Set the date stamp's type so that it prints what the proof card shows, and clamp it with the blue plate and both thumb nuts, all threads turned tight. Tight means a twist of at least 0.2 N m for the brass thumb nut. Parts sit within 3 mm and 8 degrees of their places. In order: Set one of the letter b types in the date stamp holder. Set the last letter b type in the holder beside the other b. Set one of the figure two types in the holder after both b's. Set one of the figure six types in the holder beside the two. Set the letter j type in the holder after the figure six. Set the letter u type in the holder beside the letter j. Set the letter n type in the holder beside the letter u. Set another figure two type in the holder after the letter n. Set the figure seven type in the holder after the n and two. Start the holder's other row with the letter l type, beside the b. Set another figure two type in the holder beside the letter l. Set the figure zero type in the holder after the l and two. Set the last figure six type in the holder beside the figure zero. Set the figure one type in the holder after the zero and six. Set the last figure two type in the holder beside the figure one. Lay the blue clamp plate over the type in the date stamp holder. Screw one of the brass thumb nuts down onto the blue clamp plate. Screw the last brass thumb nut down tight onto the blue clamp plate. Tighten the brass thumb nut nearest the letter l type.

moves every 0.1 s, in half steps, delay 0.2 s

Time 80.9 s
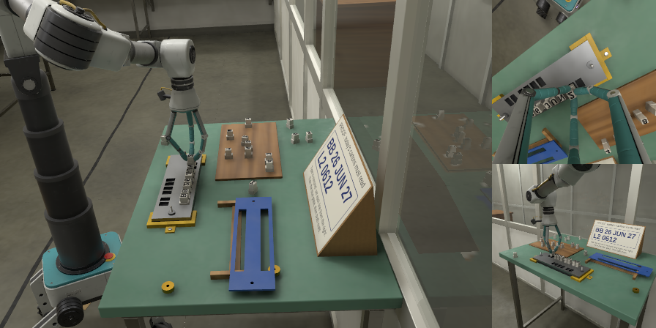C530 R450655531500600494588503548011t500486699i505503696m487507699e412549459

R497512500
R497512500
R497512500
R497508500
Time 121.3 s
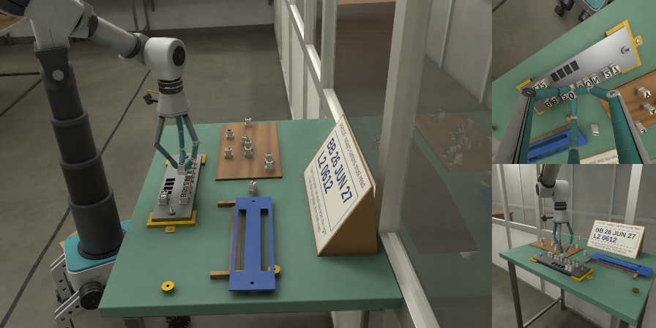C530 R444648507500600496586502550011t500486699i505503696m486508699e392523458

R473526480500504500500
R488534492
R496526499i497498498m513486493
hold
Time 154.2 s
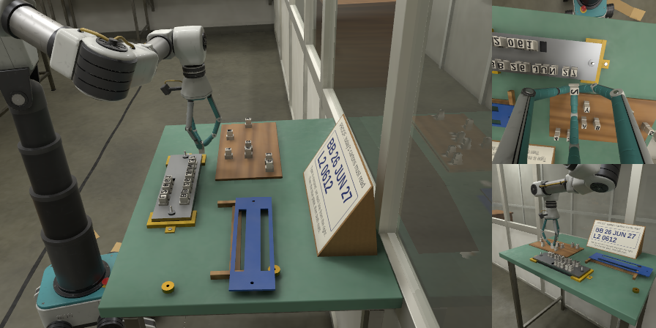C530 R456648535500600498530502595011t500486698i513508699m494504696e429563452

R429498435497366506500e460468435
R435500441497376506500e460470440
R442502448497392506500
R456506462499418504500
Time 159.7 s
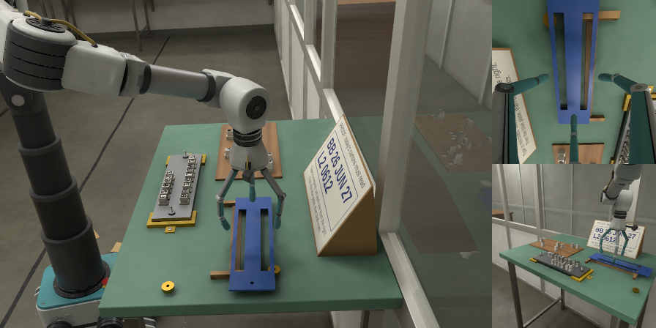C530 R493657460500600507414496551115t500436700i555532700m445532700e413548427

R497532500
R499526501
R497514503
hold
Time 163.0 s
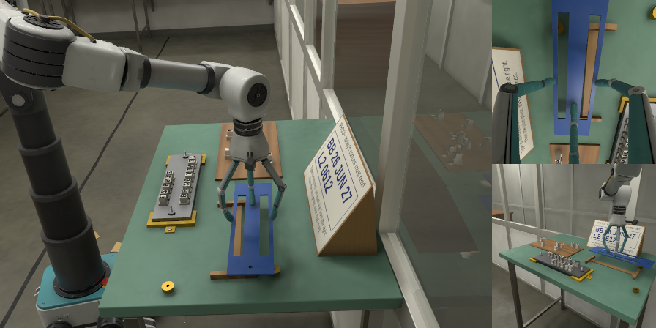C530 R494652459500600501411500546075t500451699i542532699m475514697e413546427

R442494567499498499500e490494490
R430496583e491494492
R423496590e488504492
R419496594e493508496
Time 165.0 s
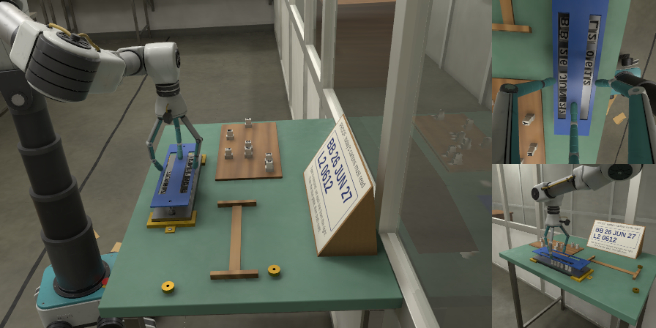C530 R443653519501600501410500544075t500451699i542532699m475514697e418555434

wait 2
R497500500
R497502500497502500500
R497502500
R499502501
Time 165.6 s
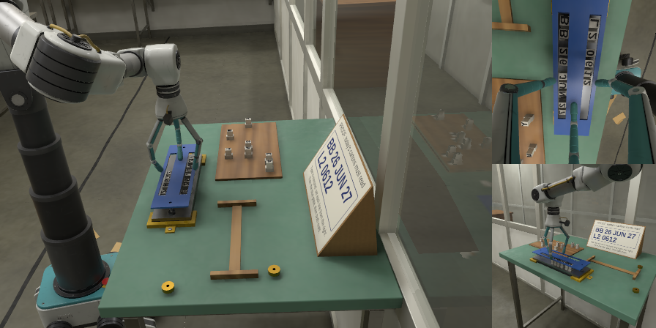C530 R443654519501600501410500544075t500451699i542532699m475514697e418556434

R499504501
R499508501
R497510503
R497510503e499500499
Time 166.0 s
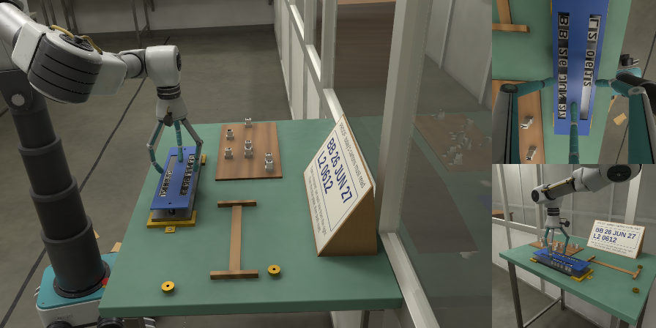C530 R443655519500600500410500544075t500451699i542532699m475514697e418556435

R496510502e500494497
R497510500e499498499
R497510500
R499508501
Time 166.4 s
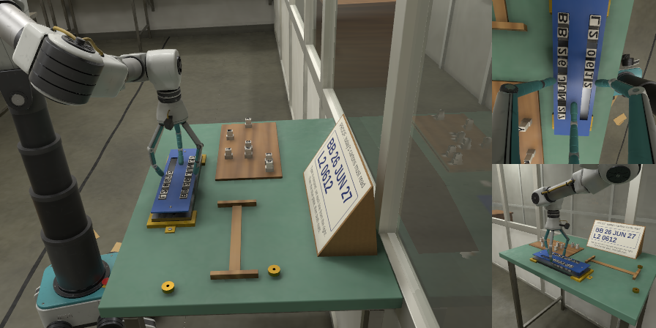C530 R443657519500600500410500544075t500451699i542532699m475514697e418557436

hold
R497500503
hold
hold
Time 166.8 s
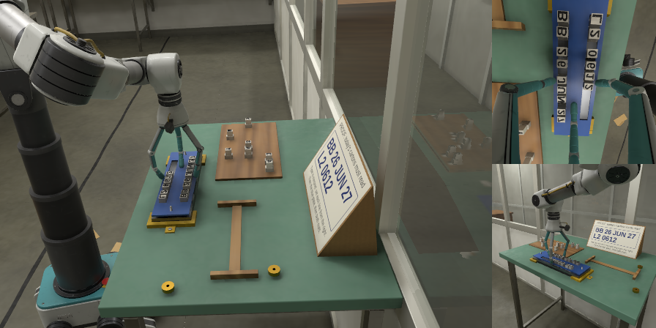C530 R443659519500600500410500544075t500451699i542532699m475514697e418557436

Rt500511499i486486499m499501500
Rt500504500i494490500m490506502
Rt500494500i504496500m479512502
Rt500489500i509499500m475515502
R499500501500500500500t500489500i511500500m477514501
Rt500495500i508500500m483510500
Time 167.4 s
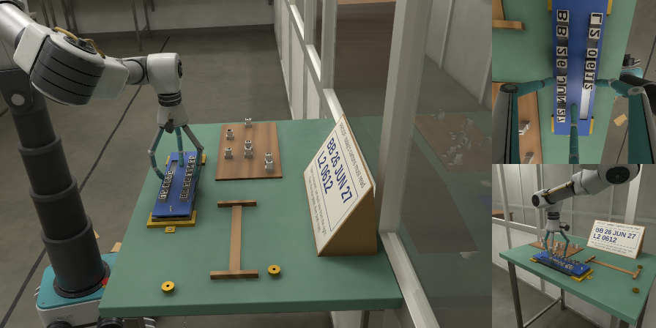C530 R443659519500600500410500544081t500450699i542531699m468519698e419557436

Ri503500500m488506499
Rm493504500
R497490500i499500500m497501500
R497466500m500500501
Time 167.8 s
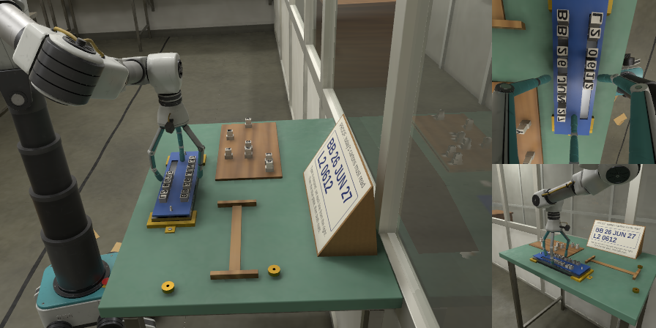C530 R443659519500600500410500544112t500440699i553530699m443533699e418557436

R498450493t500505500i496498500m504498500
R498454476500498500500t500511500i491495500m511494500
R500468448500496500500t500513500i489494500m511494500
R505484414500494500500t500512500i490494500m511493500
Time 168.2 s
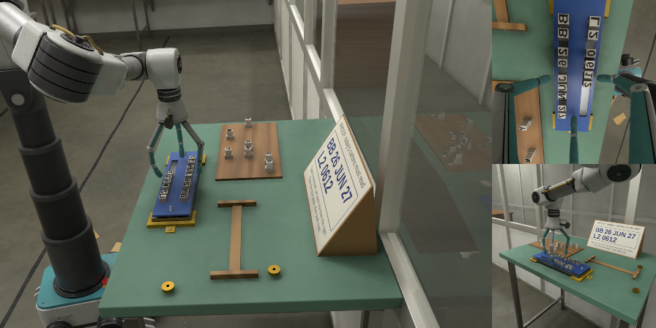C530 R443655519500600500410500544111t500441699i552530699m442533699e418556435

R505492384500492500500t500512500i490494500m511494500
R506496360500490500500t500512500i490494500m511494500
R506498348500490500500t500512500i490494500m510494500
R507498341499488499500t500512500i490494500m510494500
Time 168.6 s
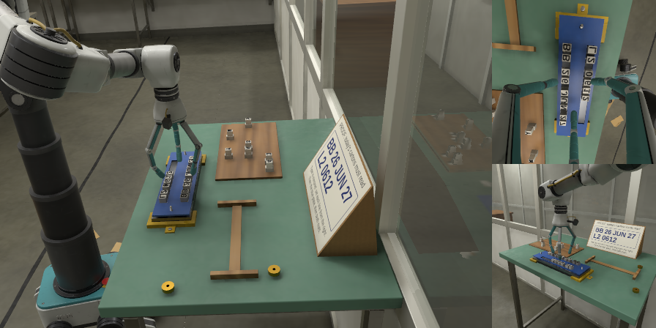C530 R444651508500600500409500542083t500456699i540523699m455526699e409550425

R507498341497488500500t500505500i490494500m510494500
R508496340497488500500t500504500i496498500m510494500
R510496341500490500500t500500501m504498500
R510496341500490500500t500506499i495497499m503498499
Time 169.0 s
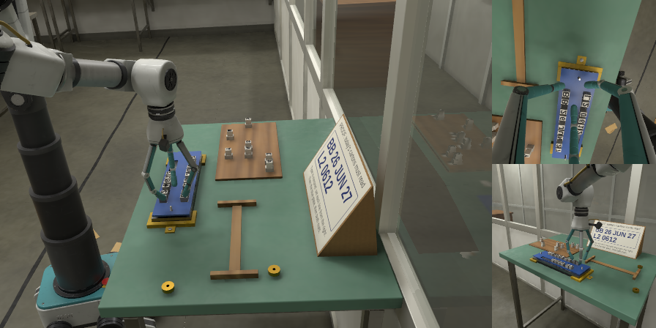C530 R446651477500600500406500535049t500472699i525515700m470518699e392542413

R507496341499490499500t500501500i499499500m501500500
R507496341499488499500t500501500i498499500m503498500
R509498348499488499500m503498501
R507502361499490499500t500504499i495497499m503498499
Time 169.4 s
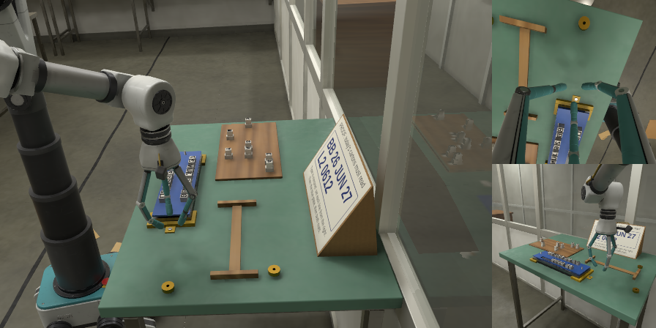C530 R448651452500600501404500529039t500476699i522512699m475514699e378535407

R504516385497492500500t500501500i500500501m501499500
R503544415t500499500i501501500
R501558446499496499500
R499544475
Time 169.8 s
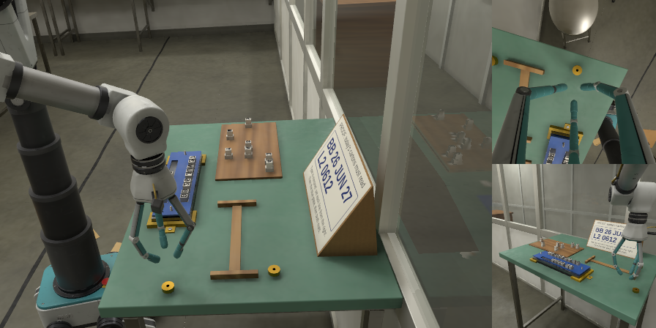C530 R450653423500600500403500522033t500477699i519511699m479512699e372532405

R498518493
hold
hold
hold
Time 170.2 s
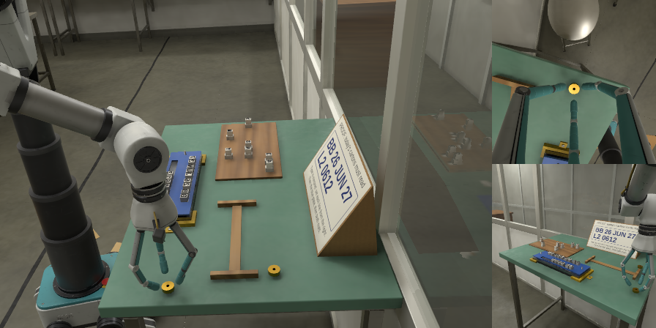C530 R450661416500600500402500521037t500475699i521513699m478512699e375534406

hold
R497512500
R497524500
R499528501
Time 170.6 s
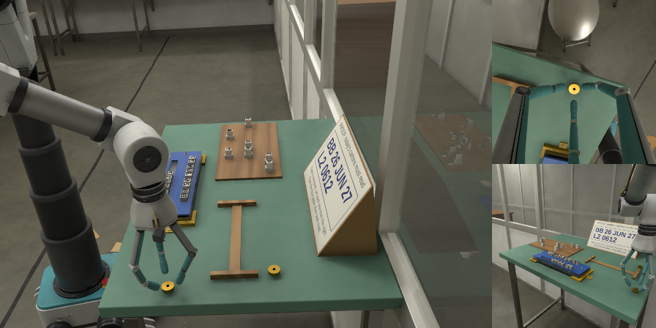C530 R450661416501600500402501521037t500475699i521513699m478512699e375534406

R499520501t500502500i498499500m502499500
R497510503t500504500i494496500m507496500
R496504502499500501500t500504500i497498500m508496500
Rt500504500i496498500m504498500
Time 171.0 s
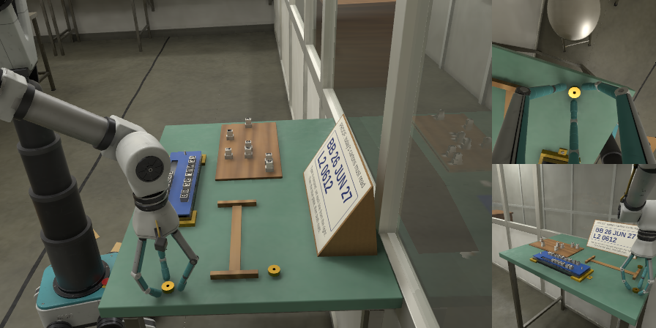C530 R451665416500600500402500521035t500476699i520512699m479512699e377535407

Rt500504500i496498500m503499500
Rt500504500
Rt500502499i498498499m503498499
Rt500505498i493496497m508495497
R497496503t500509497i488493495m513492495
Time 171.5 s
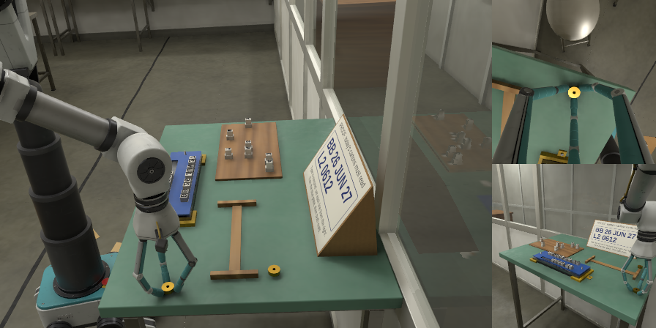C530 R450666416500600500402500521023t500482699i516509700m485509699e378536407

R497486503t500509497i487493495m513493495
R497468506
R495432523501494499500t500507498i490494497m510496497
R491406547501486499500t500504499i492495498m508497498
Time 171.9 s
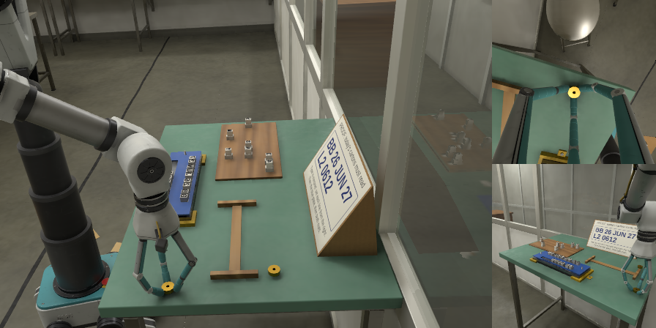C530 R450666416500600499402500521020t500483699i515509699m487507699e378536407

R485418582500474500500
R478454614500464500500i492495497m508496497
R474484641500456503500t500506498i490494496m510495496
R473496656501452501500
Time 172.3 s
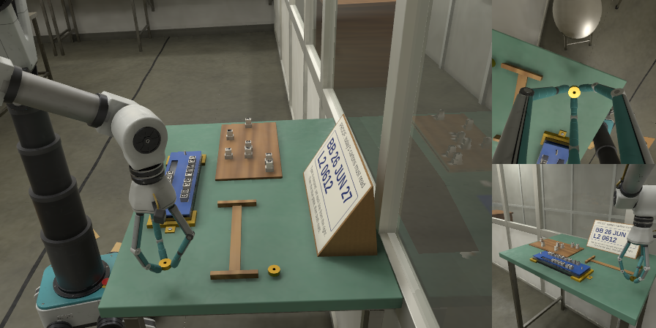C530 R449653423501600500401501513021t500483699i515509699m487508699e372531405

R471498665500450500500m509496497
R471498665500448500500
R472498652500452500500
R477498632501458501500
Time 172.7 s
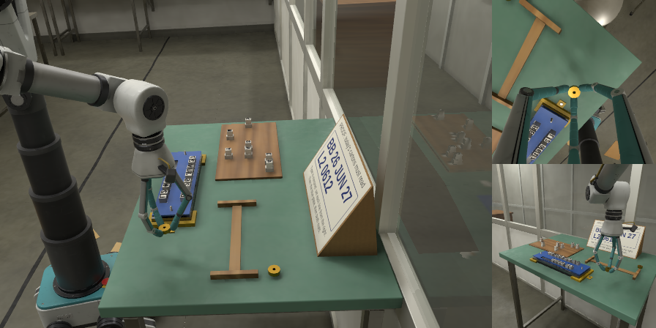C530 R446651445500600500401500489020t500483698i515508699m487507699e376534406

R483502600503470500500
R488506568503480500500
R490510537e519510509
R493512516500494500500e511502505
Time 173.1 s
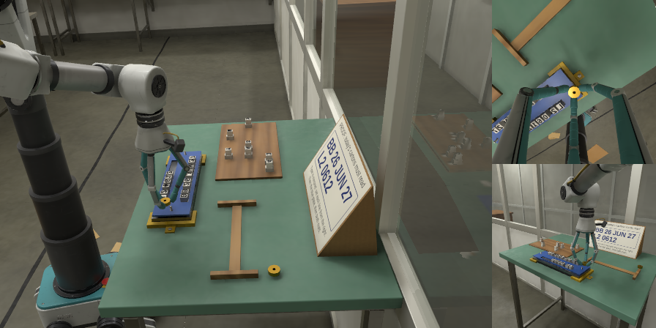C530 R441651473500600500409500459020t500483698i515508699m487507699e386541410

R497508506500498500500
hold
hold
hold
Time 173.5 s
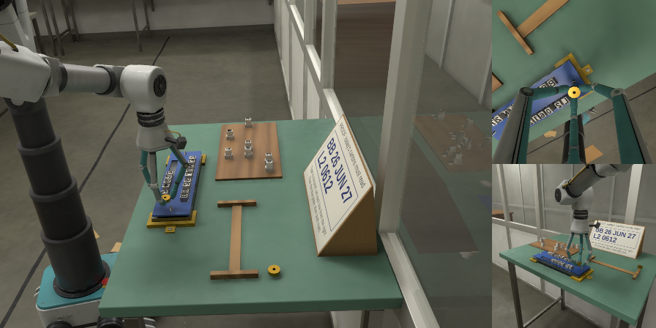C530 R440654477500600500411500455020t500483698i515508699m487507699e389543412

R497498500500498500500
R501500499500486500500
R504502496500472500500
R507502496500460500500
R507502496500458500500
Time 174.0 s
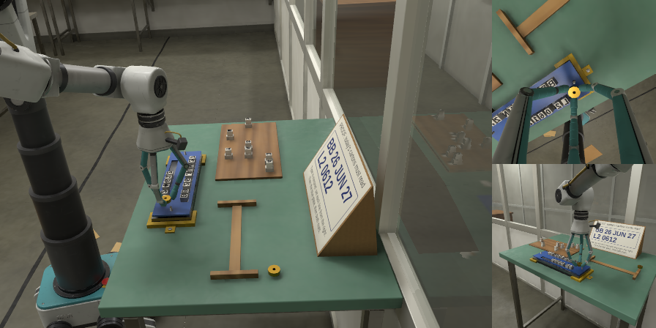C530 R440654477500600500411500454020t500483698i515508699m487507699e389543412

R507502496499456499500
R507502493499460499500
R504502496500472500500
R501504499
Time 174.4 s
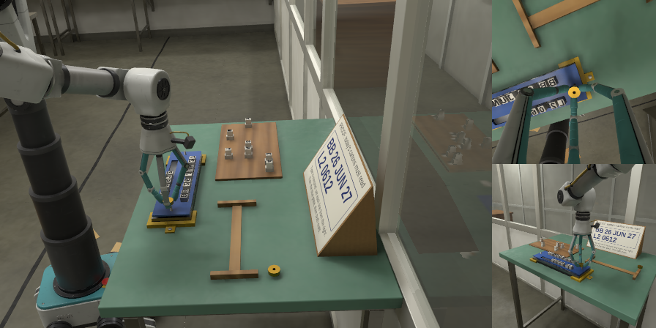C530 R442655476500600500424500435020t500483698i515508699m487507699e390543412

R499506501
R497508503
R497510503m510497497
R497508503
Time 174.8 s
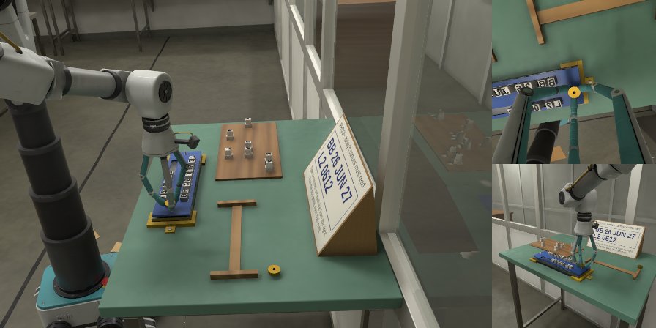C530 R443656475500600500435500424020t500483698i515508699m487507699e390543412

hold
R497500500
hold
hold
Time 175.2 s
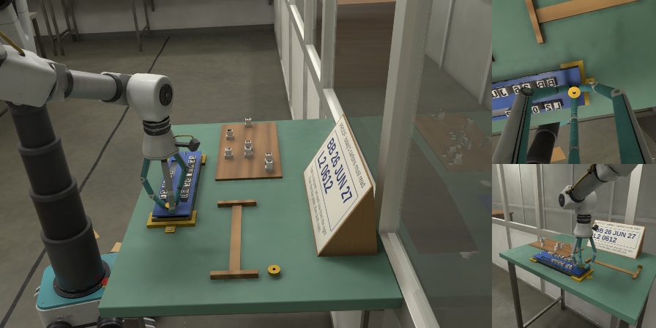C530 R443658475500600500435500424020t500483698i515508699m487508699e391544412

R497500500500548500500i488495496m510496496
R499500501499596499500t500508498i487494496m512495496
R500500500499630499500i486494495m512494496
R500498500500638500500
R500498497500640500500
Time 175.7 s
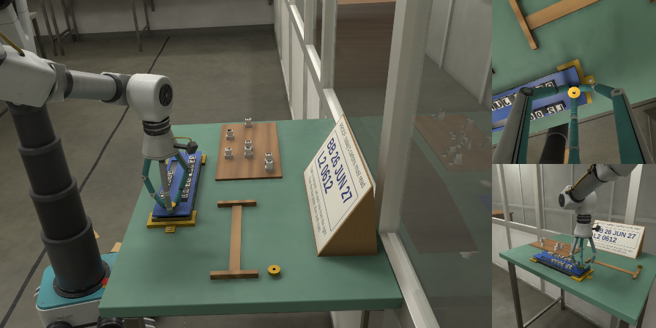C530 R443658475500600500418500442020t500483698i515508699m487508698e390544412

R500498497500642500500
R499498499499642499500
R499498499499642499500e499496499
R497498500500640500500
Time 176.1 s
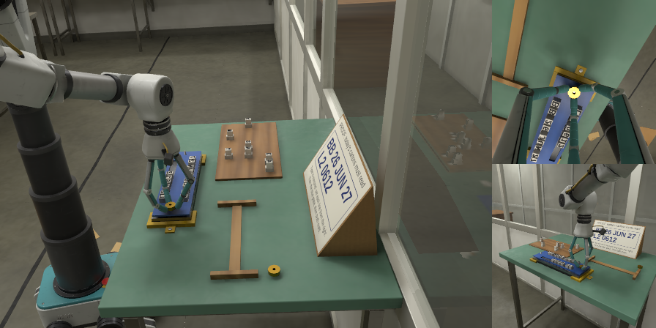C530 R443658475500600500403500523020t500483698i514509698m487508699e390545412

R497498500500640500500
R497498500500642500500
R497498500500642500500i488493496m514494495
R497498500500642500500
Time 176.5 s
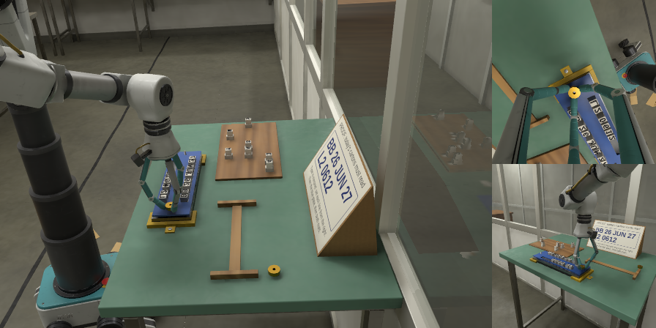C530 R444658475500600500455500589020t500483698i514509698m487508699e390545412

R497498500500640500500
R496498502500640500500
R496498502500640500500
R497498503500642500500e499498499
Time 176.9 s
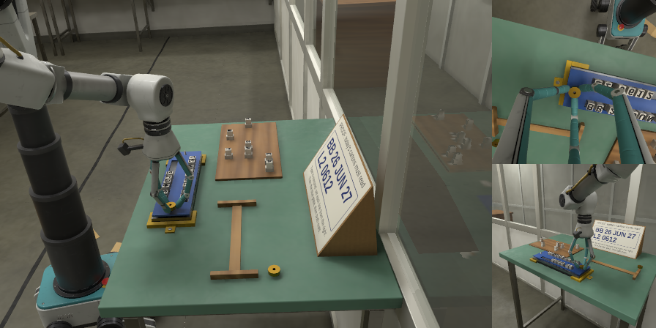C530 R444658475500600500529500596020t500484698i515509699m487508699e389546412

R497498503500642500500
R497498503500642500500
R497498503500640500500i486494495m512493495
R497498503500640500500
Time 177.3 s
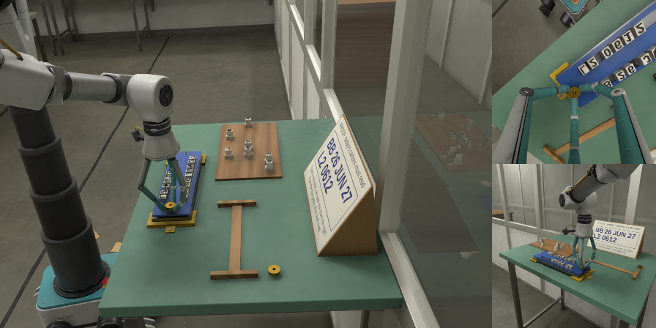C530 R443658475500600500595500530020t500483698i515508699m488508699e389546412

R499498504500642500500
R500496503499642499500e499498499
R500496503499642499500
R499496501499640499500
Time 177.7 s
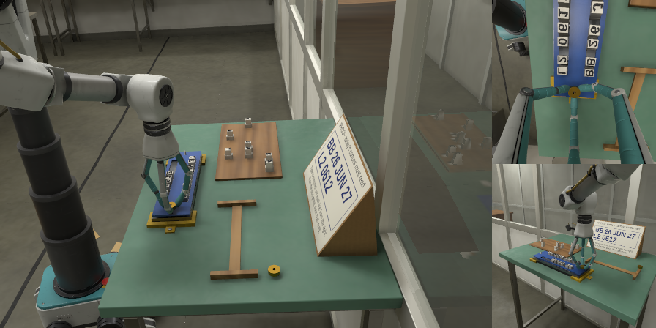C530 R443658475500600500590500456020t500483698i515509699m487508698e389547412

R499498501501634499500t500505499i490495497m510496497
R500498500501600499500t500502500i497498499m503498499
R500496500500562500500t500499500i501500500m499500500
R501498501499528499500t500499500i501501500m499501500
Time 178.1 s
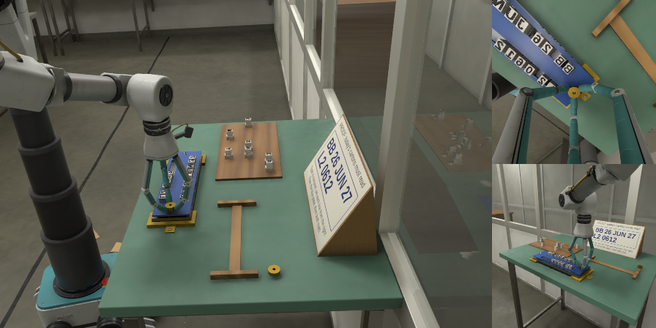C530 R443658475500600500515500401020t500483699i515509699m487508699e389547412

R500498503t500499500i502501500m499501500
Rt500499500
R496498502500500500500i501501500
Rm501500499
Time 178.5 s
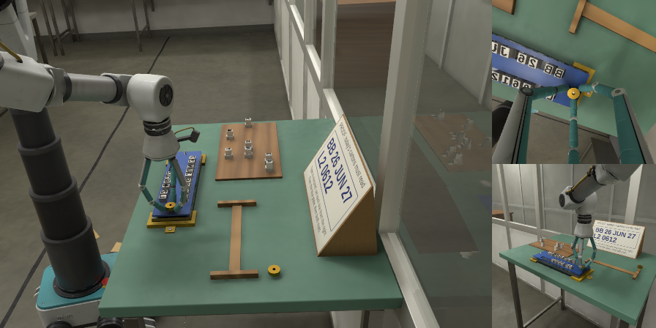C530 R444658475500600500488500401024t500481699i516509699m484509699e389547412

R497498500500492500500
R497498500500450500500
R499498501500404500500
R497498503500372500500e503490500
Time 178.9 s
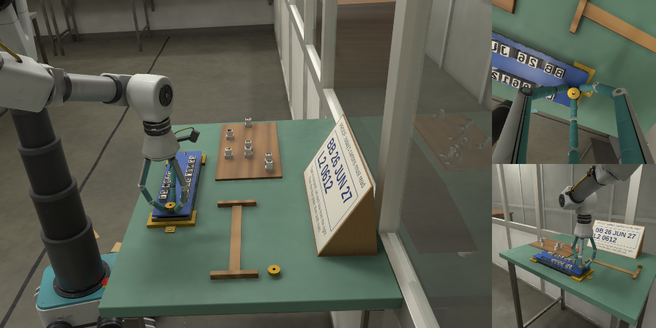C530 R444658475500600500491500400026t500480699i517510699m484509698e389547412

R497496503500360500500
R497496503500358500500i501500500m498501501
R497498503500356500500t500499500
R499498501500356500500m498501501
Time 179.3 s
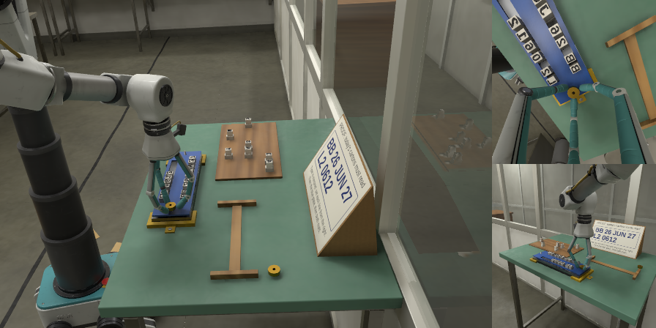C530 R444658475500600500562500422026t500480699i517510699m484509698e389546412

R499498501500356500500t500499500i501501500m499501500
R499496501500356500500m499501500
R497496503500356500500t500499500
R497496503500356500500
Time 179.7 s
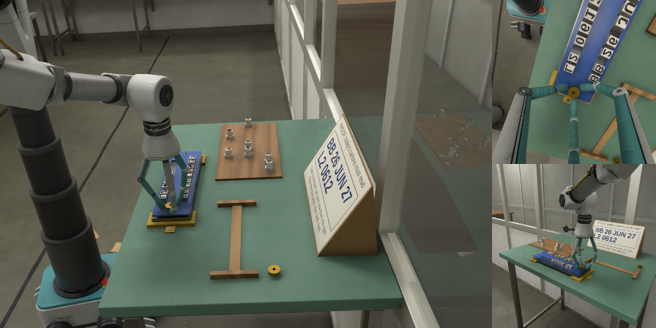C530 R444658475500600500600500498029t500479699i518511699m482510699e389546412

R497498503499356499500
R499498501499356499500
R499498501500356500500e503492500
R497498500500358500500
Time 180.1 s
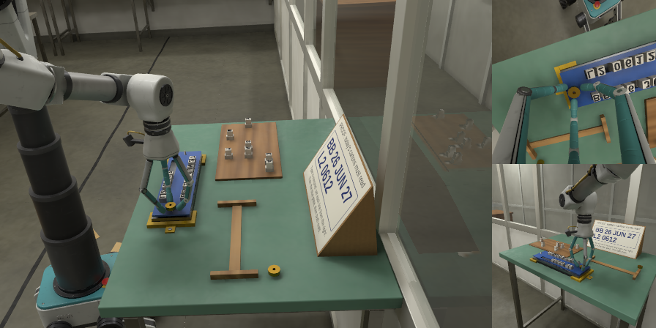C530 R444658475500600500565500576031t500478699i519511699m482511699e389546412

R499498501500358500500
R496498502500356500500
R496496502499356499500
R496496502499356499500
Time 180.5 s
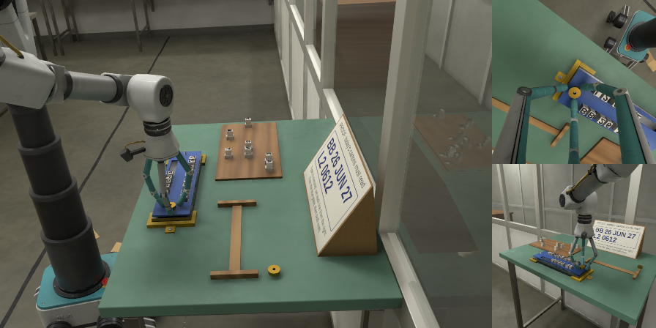C530 R444658475500600500483500598031t500478699i519511699m482511699e390545412

R497498503499356499500
R499498501500356500500
R499498501500356500500
R499498501500356500500e503492500
